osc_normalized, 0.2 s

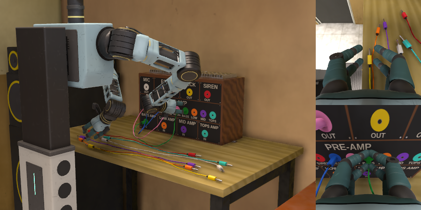R 570 -86 158, 98 1 -21, 1 -100 0, 0, tips 19 -3 130, 19 6 131, -19 7 131, -19 -6 131. L 192 119 65, 2 78 -63, 100 -2 1, 24, tips 19 20 131, 19 -21 131, -19 -20 131, -19 20 131. Base. Camera -914 -1268 511, 73 66 -18, 67 -75 0

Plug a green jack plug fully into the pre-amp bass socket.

[-0.046, -0.002, -0.005, 0.000, 0.000, 0.000, 1.00, 0.000, -0.194, 0.090, 0.000, 0.244, 0.153, 0.000, 0.241, 0.150, 0.000, -0.241, 0.153, 0.007, 0.001, -0.002, 0.000, 0.000, 0.000, 0.56, 0.000, 0.000, 0.000, 0.000, 0.000, 0.000, 0.000, 0.000, 0.000, 0.000, 0.000, 0.000, 0.003, 0.000, 0.001]
